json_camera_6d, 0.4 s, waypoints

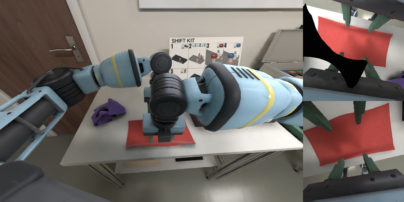R 33 132 358, 0 68 73, 100 -2 2, 56. L 28 63 426, 0 92 39, -100 2 -2, 56. Base. Head 14 43. Camera 387, 0 -73 -68
{"right": {"position": [0.033, 0.132, 0.358], "rotation": [-0.029, -0.731, 0.682, 1.000, -0.023, 0.017], "gripper": 0.056}, "left": {"position": [0.028, 0.063, 0.426], "rotation": [0.029, 0.392, -0.920, -1.000, 0.016, -0.025], "gripper": 0.056}, "base": [0.000, 0.000, 0.000], "head": [0.244, 0.751]}

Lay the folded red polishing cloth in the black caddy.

{"right": {"position": [0.031, 0.148, 0.383], "rotation": [-0.083, -0.730, 0.678, 0.997, -0.061, 0.057], "gripper": 0.056}, "left": {"position": [0.020, 0.079, 0.452], "rotation": [0.085, 0.391, -0.917, -0.996, 0.056, -0.069], "gripper": 0.056}, "base": [0.000, 0.000, 0.000], "head": [0.244, 0.750]}
